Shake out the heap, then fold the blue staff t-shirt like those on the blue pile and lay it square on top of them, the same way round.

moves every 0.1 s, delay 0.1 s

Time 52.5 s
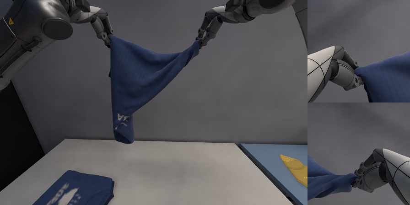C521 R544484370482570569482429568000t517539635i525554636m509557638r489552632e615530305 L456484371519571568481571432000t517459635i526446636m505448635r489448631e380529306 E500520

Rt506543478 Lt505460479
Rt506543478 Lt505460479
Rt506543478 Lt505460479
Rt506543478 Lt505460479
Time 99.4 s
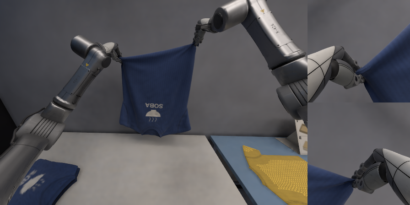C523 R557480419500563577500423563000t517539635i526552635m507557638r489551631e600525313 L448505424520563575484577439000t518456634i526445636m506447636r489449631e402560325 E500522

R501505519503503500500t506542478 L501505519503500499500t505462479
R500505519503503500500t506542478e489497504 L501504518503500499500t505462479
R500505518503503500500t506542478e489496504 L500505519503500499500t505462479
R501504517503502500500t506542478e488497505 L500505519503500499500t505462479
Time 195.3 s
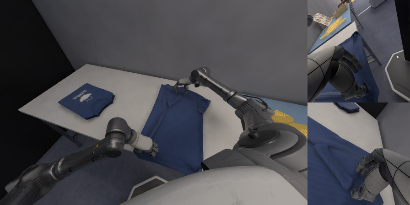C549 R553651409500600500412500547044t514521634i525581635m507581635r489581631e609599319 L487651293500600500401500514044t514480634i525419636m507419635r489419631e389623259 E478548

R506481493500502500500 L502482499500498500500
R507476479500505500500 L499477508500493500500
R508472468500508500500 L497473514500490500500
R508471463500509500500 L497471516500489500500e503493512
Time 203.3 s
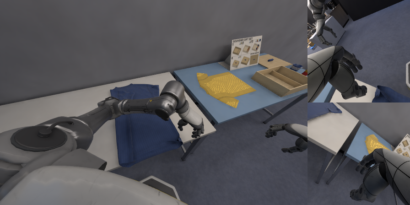C549 R636623295500600500478500597052t513517634i525585635m507585635r489586631e642582184 L538623311501600503408500540044t514480634i525419636m507419635r489419631e440612336 E522548

R472501505500489500500 L488499540503490500500e483497500
R472500505500489500500 L488499539503490499500e483497499
R472500505500488501500 L488499539502489499500
R472500505501488501500 L488499539502490499500
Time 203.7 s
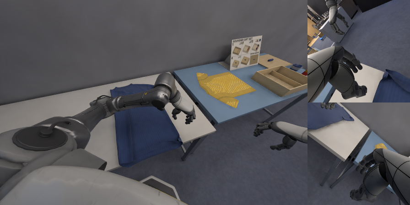C549 R626624298501600500464501593052t513517634i525585635m507585635r489586631e642584188 L534623327501600506404499528044t514480634i525419636m507419635r489419631e432610337 E522548

R472500505501489500500 L487500540503490500500
R472500505500489500500 L488499540503490500500
R473500505500489500500 L488499540503490500500
R473500505500488501500 L488499540503490499500
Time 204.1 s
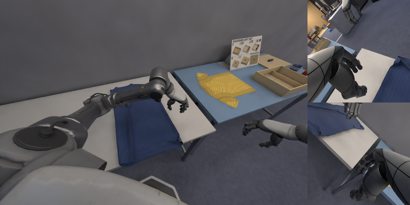C549 R614625301501600500447500585052t513517634i525585635m507585635r489586631e643586194 L529623346500600509401499511044t514480634i525419636m507419635r489419631e425607337 E522548

R472500505500488501500 L488499539503490499500
R472500505500489500500 L488499539503490499500
R472501505500489500500 L488499540503490500500
R472501505500489500500 L488500539503490500500
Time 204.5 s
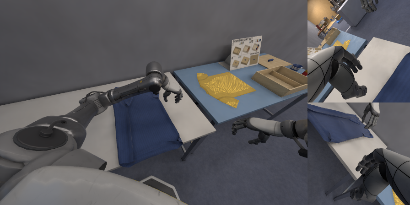C549 R602625303500600500434500575052t513517634i525585635m507585635r489586631e643589202 L525623363499599512400500497044t514480634i525419636m507419635r489419631e422605338 E522548

R470503504500489500500 L489503539503491500500
R467506504500488501500 L489508539504493500500
R466508504500488501500e492518525 L489510538504494501500e503502500
R466508504500488500500e491518526 L489511538504494501500
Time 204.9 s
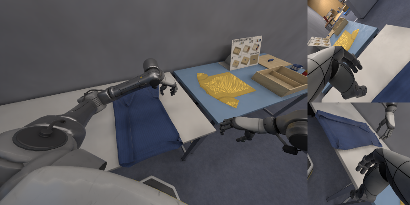C549 R590627305500600500422500562052t513517634i525585635m507585635r489586631e642593211 L521625380497599516401499485044t514480634i525419636m507419635r489419631e420603338 E522548

R466507504501488500500 L490511538504494501500
R466507504500488500500 L490510539505494501500
R466508504500489500500 L490510538505494501500
R466508504500489500500 L490511538504494501500
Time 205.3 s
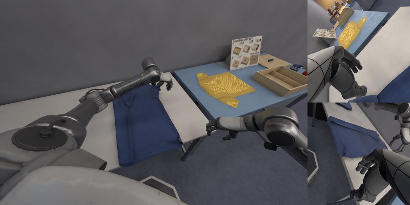C549 R576631307501600500412501547052t513517634i525585635m507585635r489586631e639599221 L516630398494598520403499476044t514480634i525419636m507419635r489419631e422602339 E522548

R466508504500488501500 L491511538504494501500
R466508504500488501500 L491510538505494501500
R466507504501488501500 L491510538505495501500
R466507504501488500500 L491510538505495501500
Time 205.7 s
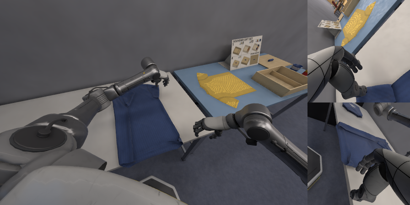C549 R561635309500600500405500532052t513517634i525585635m507585635r489586631e634605232 L512635414490597524405499467044t514480634i525419636m507419635r489419631e426601341 E522548

R466507504500489500500 L491510538504494501500
R466508504500489500500 L490510538504494501500
R466508504500488501500e479512527 L491510538505494501500
R469507503500489501500 L492509535505494501500
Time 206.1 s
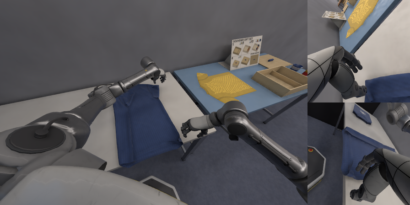C549 R547639311501600500401501515052t513517634i525585635m507585635r489586631e627609244 L508640431487595528408499460044t514480634i525419636m507419635r489419631e433599343 E522548

R480504502500493500500 L495506521
L499501507
hold
hold
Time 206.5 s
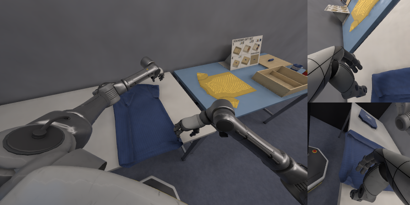C549 R540640312501600499400501506052t513517634i525585635m507585635r489586631e622611251 L507642439485594530410500456044t514480634i525419636m507419635r489419631e439597344 E522548

L500499498501500500500
hold
R501500499
R501500499
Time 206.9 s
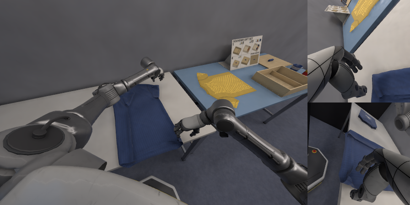C549 R541640313500600500400500506052t513517634i525585635m507585635r489586631e622611251 L507642439485594531410500456044t514480634i525419636m507419635r489419631e438597345 E522548

R501500499
hold
hold
hold
R496508499501498500500 L501508497497506499500
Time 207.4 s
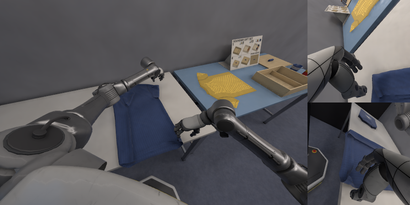C549 R541641313500600500400500506052t513517634i525585635m507585635r489586631e622611251 L507642439485594531410500456044t514480634i525419636m507419635r489419631e438597345 E522548

R492517498501495500500 L503518495494512498500
R490522498500494500500 L503522494493515497500
R491521498500494500500 L503520495494515497500
R494516498 L502516496496509498500
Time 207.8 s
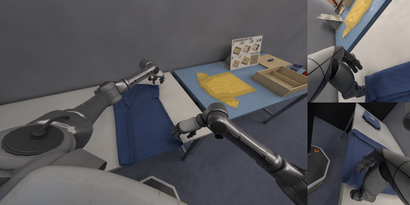C549 R538647312500600500400500501052t513517634i525585635m507585635r489586631e619614251 L508648438491596526405499469044t514480634i525419636m507419635r489419631e441595346 E522548

R498512498 L501511496
R500510498 L500508497
R500510498 L500508497
R500510499 L500508498
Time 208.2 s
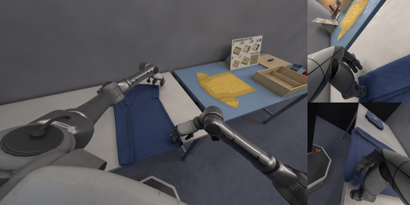C549 R537653312500600500400500498052t513517634i525585635m507585635r489586631e618616251 L509655437495597523403500477044t514480634i525419636m507419635r489419631e444595346 E522548

R500509499 L499508498
R500505499 L499505498
hold
hold
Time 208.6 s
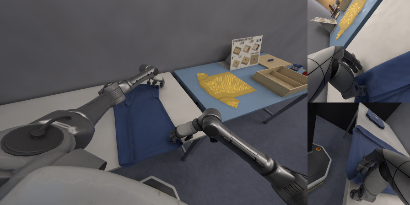C549 R537657312500600500400500498052t513517634i525585635m507585635r489586631e617617249 L508658437495597523403500476044t514480634i525419636m507419635r489419631e445596345 E522548

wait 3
L502498499
hold
hold
L500498498
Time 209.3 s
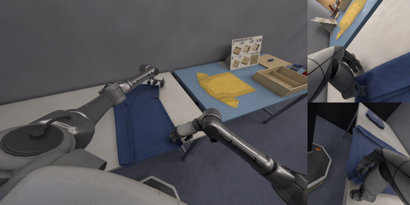C549 R537657312500600500400500498052t513517634i525585635m507585635r489586631e617617249 L509658437495597523403500476044t514480634i525419636m507419635r489419631e446596345 E522548

hold
hold
Rt501504500i500497500m500497500r500497500 Lt500498500i500504500m500503500r500503500
Rt501506500i500496500m500495500r500495500 Lt501496501i500506500m500505500r500505500
Ri500496500r500495500 Li500506500m500505500r500505500
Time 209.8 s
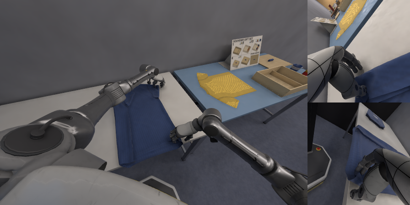C549 R537657312500600500400500498049t513518634i525583635m507584635r489584631e617617249 L509658437494597523403500476042t514479634i525421636m507421635r489420631e446596345 E522548

Rt501505500i500496500m500495500r500495500 Lt501496500i500506500m500505500r500505500
Rt501504500i500496500m500495500r500495500 Lt501495500i500506500m500505500r500505500
Rt501504500i500496500r500495500 Lt501494500i500506500m500505500r500505500
Rt501504500i500496500m500496500r500495500 Li500507500m500505500r500505500
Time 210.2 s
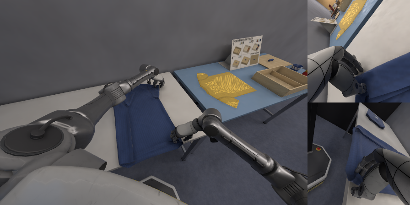C549 R537657312500600500400500498037t514525634i525578635m507577635r489578631e617617249 L509658437494597523403500476029t515473634i525429636m507427635r489427631e446596345 E522548

Rt501504500i500496500m500496500r500495500 Lt501495500i500507500m500505500r500505500
Rt501504500m500496500r500495500 Lt501495500i500507500m500505500r500505500
Rt501504500i500496500m500495500r500495500 Lt501495500i500507500m500505500r500505500
Rt501504500m500496500r500495500 Lt501495500i500507500m500505500r500505500
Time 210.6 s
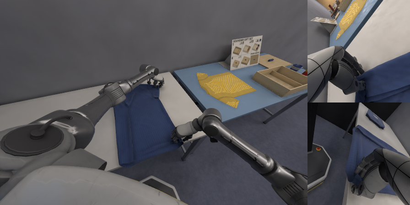C549 R537657312500600500400500498028t515529634i525574635m507573635r489572631e617617249 L509658437494597523403500476016t516467635i525437636m507433635r489433631e446596345 E522548

Rt501504500i500496500m500495500r500495500 Lt501495500i500507499m500505500r500505500
Rt501504500i500496500m500495500r500495500 Lt501495500i499507499m500505500r500505500
Rt501504500m500495500r500495500 Lt501494500i499507499m500506500r500505500
Rt501504500i500496500m500495500r500495500 Lt501494500m500506500r500505500
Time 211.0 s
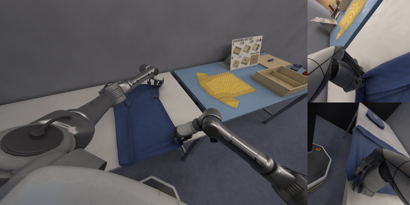C549 R537657312500600500400500498019t516533634i525570635m507567635r489566631e617617249 L509658437494597523403500476006t516463635i525444636m507438636r489438631e446596345 E522548

Rt501504500i500496500m500495500r500495500 Lt501493499m500506499r500505500
Rt501504500i500496500m500495500r500494500 Lt501496499i500502499m500507499r500506500
Rt501504500i500496500m500495500r500494500 Lt501490497i499504498m500503498r500506500
Rt501504500i500496500m500495500r500494500 Lt503475491i497512495m499506496
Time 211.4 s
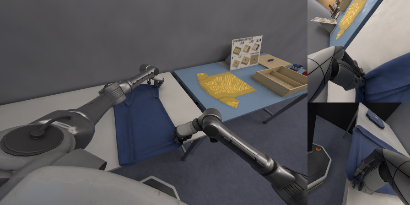C549 R537657312500600500400500498008t517539634i525565635m507561635r489559632e617617249 L509658437494597523403500476001t516463636i525447635m507445636r489446632e446596345 E522548

Rt501504500i500496500m500495500r500494500 Lt505460482i494519491m499510494
Rt501504500i500496500m500495500 Lt506455478i493522489m499512494
Rt501504500i500495500m500494500 Lt506456478
Rt501505500i500495500 Lt506457478
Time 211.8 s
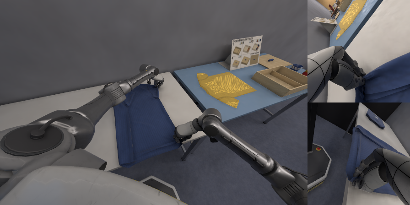C549 R537657312500600500400500498001t517542635i525561635m507556636r489552632e617617249 L509658437494597523403500476000t517461635i526447635m508446635r489449632e446596345 E522548

Rt501506500i500494500 Lt506456477
Rt501503499i500494499 Lt506456477
Ri500493499 Lt506457477
Rt502518494i498491497m499492496 Lt506457477
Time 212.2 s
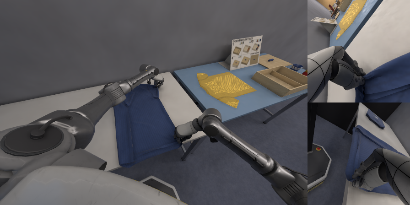C549 R537657312500600500400500498000t517541636i526556636m507555637r489552632e617617249 L509658437494597523403500476000t517460635i526447635m509446635r489449632e446596345 E522548

Rt504534487i496485493m499488494 Lt506457478
Rt506545477i494479489m498485491 Lt506457478
Rt506543477 Lt506457478
Rt506542477 Lt506457478
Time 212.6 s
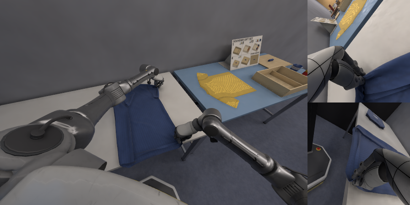C549 R537657312500600500400500498000t517544635i526555636m509555637r489552632e617617249 L509658437494597523403500476000t517460635i526447635m509446635r489449632e446596345 E522548

Rt506541477 Lt506457478
Rt506541477 Lt506457478
Rt506541477 Lt506457478
Rt506541477 Lt506457478
R499497499t506541477 L498495498t506457478
R498492498500501500500t506541477 L494486496500499500500t506457478
R496488497t506541477 L490479495499498500500t506457478
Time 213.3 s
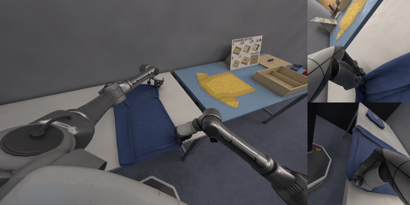C549 R537656312500600500400500498000t517545635i525556636m509555637r489552632e617617249 L509658437494597523403500476000t517460635i526447635m509446635r489449632e445596345 E522548

R495486497500502500500t506541477 L489477495498498499500t506457478
R495486497t506541477 L489477496498498499500t506457478
R496487498500501500500t506541477 L490477496t506457478
R495488497500501500500t506541477 L489478496499498500500t506457478
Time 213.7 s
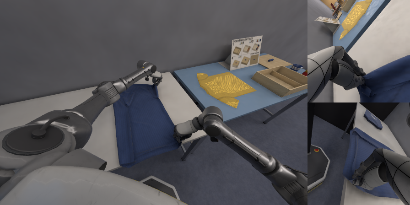C549 R535651311500600500400500500000t517545635i525556636m509555637r489552632e617616251 L505649436495598521404500474000t517460635i526447635m509446635r489449632e438595346 E522548

R493490496500502500500t506541477 L487482495498497500500t506457478
R492491496t506541477 L484485494498497500500t506457478
R491492496500502501500t506541477 L483487493499497499500t506457478
R490492495500502501500t506541477 L484487493499497499500t506457478
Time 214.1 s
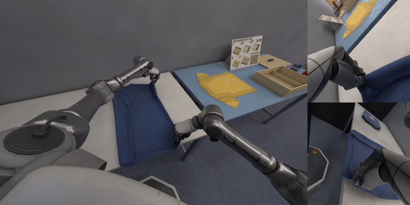C549 R532647310500600500400500502000t517545635i525556636m509555637r489552632e617616252 L499641434494598519405500470000t517460635i526447635m509446635r489449632e430594345 E522548

R490493495500502500500t506541477 L484486493498497500500t506457478
R491493496t506541477 L484486493498497500500t506457478
R492492496500502500500t506541477 L484486494499497499500t506457478
R490493495t506541477 L483488493499498499500t506457478
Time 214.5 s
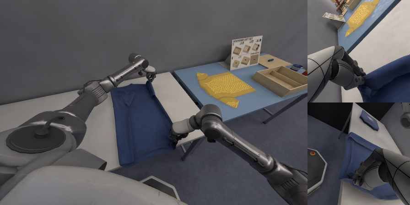C549 R528644309500600500400500505000t517545635i525556636m509555637r489552632e615616254 L492636432494598518406500466000t517460635i526447635m509446635r489449632e423593344 E522548

R488495494500502500500t506541477 L481492492498498500500t506457478
R486496493500502500500t506541477 L479494492497498499500t506457478e484495497
R486497493500502500500t506541477 L478496492497498499500t506457478
R486497493500503500500t506541477e488509502 L477496492t506457478
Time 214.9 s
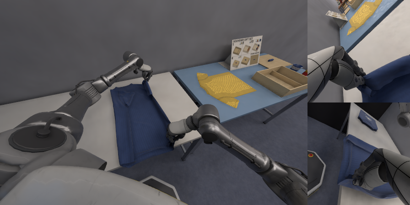C549 R523642307500600500400500508000t518545635i525556636m509555637r489552632e613618255 L484633429494599515407500463000t517460635i526447635m509446635r489449632e415592342 E522548

R485497493t506541477 L478496492498499499500t506457478
R485498493500502501500t506541477 L478499491497498499500t506457478
R486501494500503501500t506541477 L477504491497498499500t506457478
R486504494500504500500t506541477 L477509490497498499500t506457478
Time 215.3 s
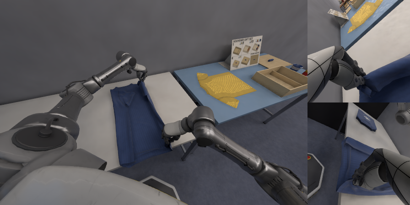C549 R517641305500600500401500511000t518545635i525556636m509555637r489552632e608621257 L475632426495599512408500461000t517460635i526447635m509445635r489449632e407591339 E522548

R485505493500503500500t506541477 L476510491497498499500t506457478
R485505493501503500500t506541477 L476511491497497499500t506457478
R486505493501503500500t506541477 L476511491497497499500t506457478
R487506494500503500500t506541477 L478511492497498499500t506457478
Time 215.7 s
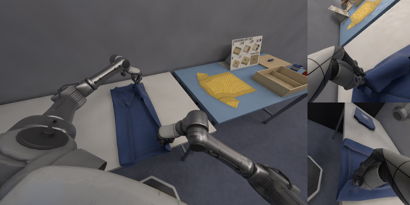C549 R511643303500600500401500516000t518545635i525556636m509555637r489552632e603625256 L465637422497600507409500458000t517460635i526447635m509445635r489449632e400592334 E522548

R489508495500503500500t506541477 L483513493497499499500t506457478
R490509495t506541477 L486515494497500499500t506457478
R491509495500502500500t506541477 L487516495498500499500t506457478
R491509495500503501500t506541477 L487515495498500499500t506457478
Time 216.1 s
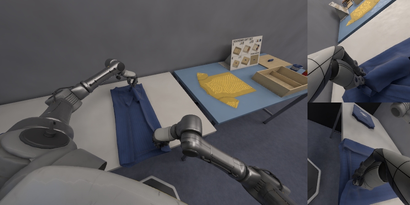C549 R506646301500600500402500520000t518545635i525556636m509555637r489552632e599629255 L457643420498600503410500456000t517460635i526447635m509445635r489449632e396594331 E522548

R491510495t506541477 L487515494498500499500t506457478
R493508496501502500500t506541477 L490512495t506457478
Rt506541477 L495506497499500500500t506457478
Rt506541477 Lt506457478
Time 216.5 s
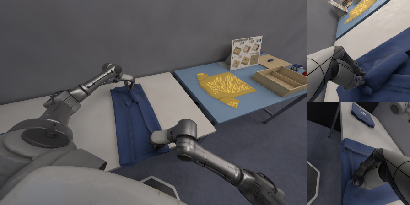C549 R502650300500600500403500523000t518545635i525556636m509555637r489552632e595632253 L452649418500600501410500456000t517460635i526447636m509445635r489449632e394596329 E522548

Rt506541477 Lt506457478
Rt506541477 Lt506457478
Rt506541477 Lt506457478
Rt506541477 Lt506457478
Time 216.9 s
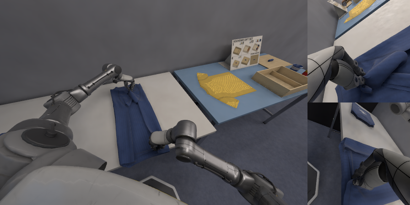C549 R502651300500600500403500524000t518545635i525556636m509555637r489552632e595632252 L451650418500600500410500456000t517460635i526447636m509445635r489449632e394596329 E522548

R500499498t506541477 Lt506457478
Rt506541477 Lt506457478
Rt506541477 Lt506457478
Rt506541477 Lt506457478
Rt506541477 Lt506457478
Rt506541477 Lt506457478
R499502498t506541477 L500501498t506457478
R498505497t506541477 L499504498t506457478
R497507497t506541477 L498506498t506457478
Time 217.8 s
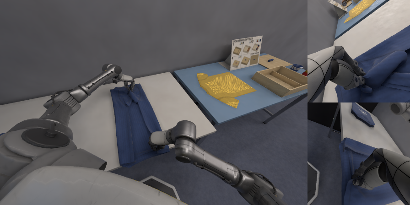C549 R501651299500600500403500524000t518545635i525556636m509555637r489552632e595632252 L451651418500600500410500456000t517460635i526447636m509445635r489449632e394596329 E522548

R497507497t506541477 L498506498t506457478
R497506497t506541477 L499506498t506457478
R498506497t506541477 L499505498t506457478
R498506498t506541477 L499505499t506457478
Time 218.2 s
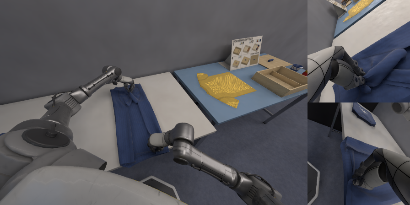C549 R500654299500600500403500524000t518545635i525556636m509555637r489552632e594634251 L450654418500600500410500456000t517460635i526447636m509445635r489449632e395597328 E522548

R497506498t506541477 L499505499t506457478
R498504498t506541477 L500503498t506457478
R500502498t506541477 Lt506457478
Rt506541478 L500499499t506457478
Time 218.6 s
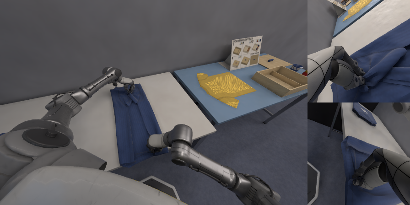C549 R499657298500600500403500524000t518545635i525556636m509555637r489552632e593634250 L450656418500600500410500456000t517460635i526447636m509445635r489449632e395598328 E522548

Rt506541478 Lt506457478
Rt506541477 Lt506457478
Rt506541478 Lt506457478
Rt504533484i496484492m497490494r500504500 Lt504465483i494517492m497507496r500496500
Rt500507495i499503498m498507498r500516501 Lt500489494i499496500m498493499r500484502
Rt497482499i500518501m500521499r500525501 Lt498513499i499478501m500478501r500474501
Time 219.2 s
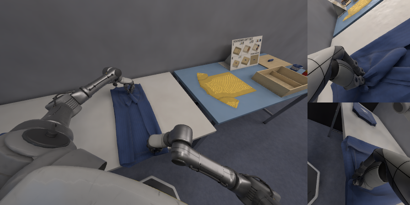C549 R499657298500600500403500524000t518545635i525556636m509555637r489552632e593634250 L449656418500600500410500456000t517460635i526447636m509445635r489449632e395598328 E522548

Rt496475499i500521500m499520499r500525500 Lt496522500i499477501m499476501r500475499
Rt495470500i499523499m499516499r500516499 Lt496527500i498476498m499479500r500484499
Rt498486500i499511499m499510499 Lt498514500i499488498m498491499r500493499
Rt499496501m500505500 Lt499503500i499496499m499498500
